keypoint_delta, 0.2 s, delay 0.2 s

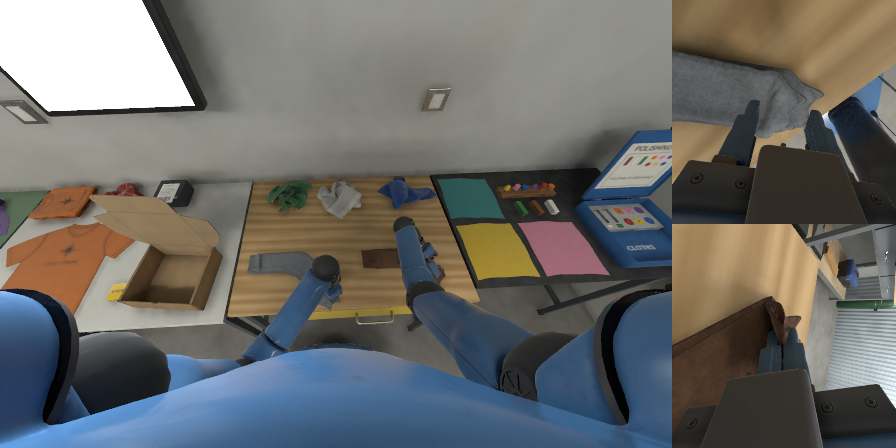R 378 812 321, 58 57 -58, 35 -82 -45, 6. L -27 801 242, 0 100 0, 63 0 -78, 50. Base. Head 0 56. Camera 1642, 0 83 56, 100 0 0

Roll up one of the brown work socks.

R493502509499504501502497497 L500500500 B500500500
